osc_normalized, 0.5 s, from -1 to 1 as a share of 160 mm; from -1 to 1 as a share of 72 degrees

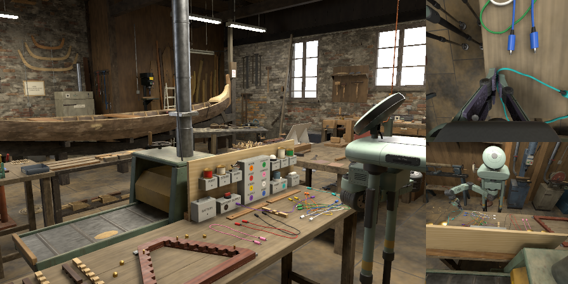R 392 -388 33, -10 23 -97, 99 -7 -11, 3. Base. Camera -392 1554 698, 71 -68 -16, -70 -72 -2

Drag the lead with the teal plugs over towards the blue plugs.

[0.000, 0.000, 0.000, 0.000, 0.000, 0.000, 0.63, 0.000, 0.000, 0.000]
